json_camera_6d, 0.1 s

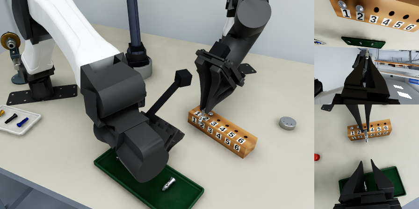R 40 58 564, 46 35 82, 71 41 -57, 24. L 108 7 590, -56 83 0, 66 44 -60, 11. Camera 477, 1 -79 -61
{"right": {"position": [0.040, 0.058, 0.564], "rotation": [0.534, -0.844, 0.054, 0.708, 0.411, -0.575], "gripper": 0.024}, "left": {"position": [0.108, 0.007, 0.590], "rotation": [0.498, 0.340, 0.798, 0.663, 0.444, -0.603], "gripper": 0.011}}

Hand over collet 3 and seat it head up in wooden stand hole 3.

{"right": {"position": [0.011, 0.066, 0.564], "rotation": [0.555, -0.803, 0.215, 0.750, 0.373, -0.546], "gripper": 0.024}, "left": {"position": [0.128, -0.004, 0.606], "rotation": [0.592, 0.171, 0.788, 0.664, 0.450, -0.597], "gripper": 0.001}}
